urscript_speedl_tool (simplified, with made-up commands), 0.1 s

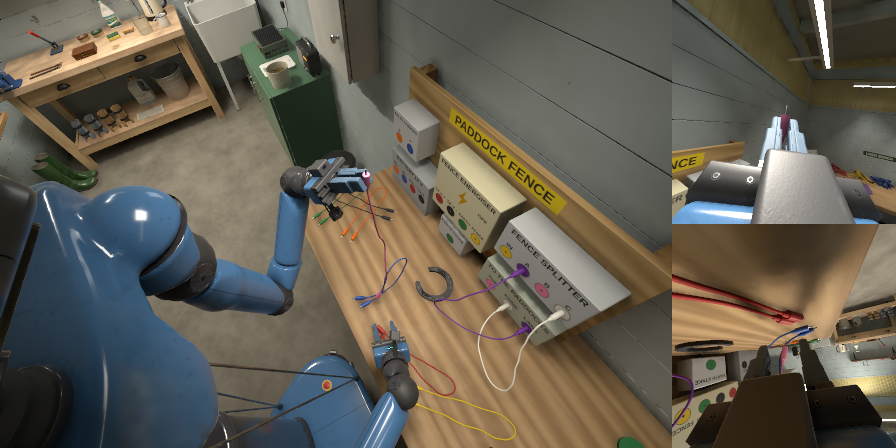R 2 966 245, -14 57 81, -99 0 -17, 42. L -18 425 373, 71 -49 -50, -57 0 -82, 11. Base. Camera 1024, -13 83 55, 99 15 0

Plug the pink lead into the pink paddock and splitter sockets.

right: speedl(in_tool([0.000, 0.000, 0.000, 0.00, 0.00, 0.00]), a=5)
right: rq_move(140)
left: speedl(in_tool([0.147, -0.030, 0.081, 0.00, 0.00, 0.00]), a=5)
left: rq_move(254)
set_base([0.000, 0.000, 0.00])
